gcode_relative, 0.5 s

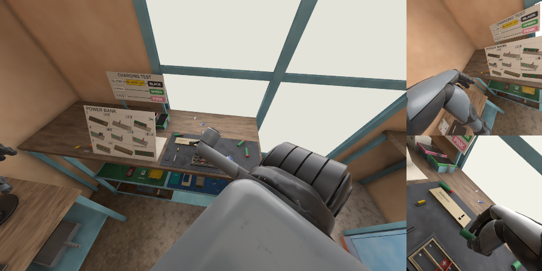R 446 -401 932, -1 1 -100, 76 -65 -1, 11, tips 17 33 123, 25 60 124, 6 60 124, -13 42 57. L 537 175 1289, 0 0 -100, -100 0 0, 96, tips 17 13 122, 29 -106 123, 6 -107 125, -18 -107 121. Base. Head -44 49. Camera 105 -55 1579, 47 -46 -75, -70 -72 0

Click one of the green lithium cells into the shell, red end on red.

T1 G91 G1 X-10.4 Y54.4 Z-25.8 A-0.2 B-0.3 C-11.1 S0.0
